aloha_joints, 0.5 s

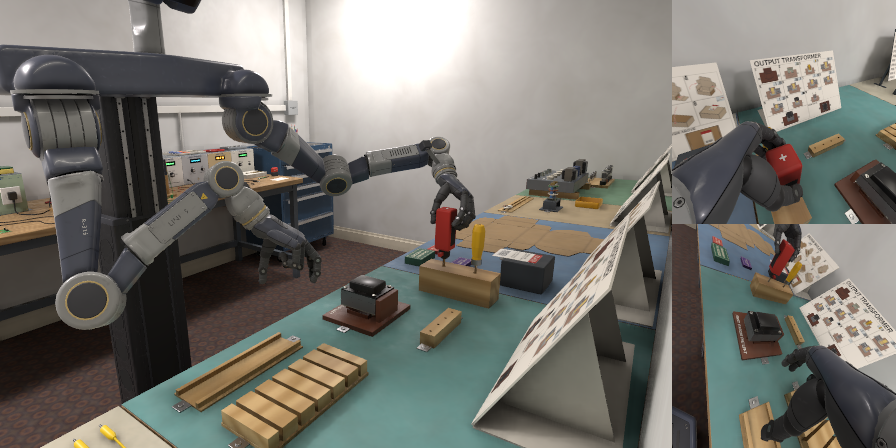R joints 11 25 -70 117 12 -89 23, 329 76 143, -1 0 -100, 71 71 0, 88, tips 15 -5 124, 24 98 125, 6 99 126, -10 41 66, -21 39 59. L joints 69 61 -39 46 85 -92 -32, 490 496 194, -5 -58 -81, -99 13 -3, 47, tips 17 -14 125, 21 -76 126, 5 -74 125, -13 -73 121, -28 -73 109. Torso joints 629. Base. Camera 934 -541 479, -59 77 -25, 79 61 -2
[1.204, 1.069, -0.689, 0.797, 1.479, -1.605, -0.561, 0.48, 0.017, -0.014, 0.125, 0.021, -0.076, 0.126, 0.005, -0.074, 0.125, -0.013, -0.073, 0.121, -0.028, -0.073, 0.109, 0.197, 0.437, -1.218, 2.034, 0.212, -1.549, 0.406, 0.92, 0.015, -0.005, 0.124, 0.024, 0.098, 0.125, 0.006, 0.099, 0.126, -0.010, 0.041, 0.066, -0.021, 0.039, 0.059, 0.629, 0.000, 0.000, 0.000]

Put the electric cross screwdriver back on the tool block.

[1.204, 1.069, -0.690, 0.796, 1.479, -1.605, -0.561, 0.69, 0.015, -0.006, 0.125, 0.021, -0.088, 0.126, 0.004, -0.088, 0.125, -0.013, -0.088, 0.121, -0.028, -0.090, 0.109, 0.196, 0.438, -1.217, 2.034, 0.213, -1.549, 0.406, 0.92, 0.015, -0.005, 0.124, 0.024, 0.098, 0.125, 0.006, 0.099, 0.126, -0.010, 0.041, 0.066, -0.021, 0.039, 0.059, 0.629, 0.000, 0.000, 0.000]
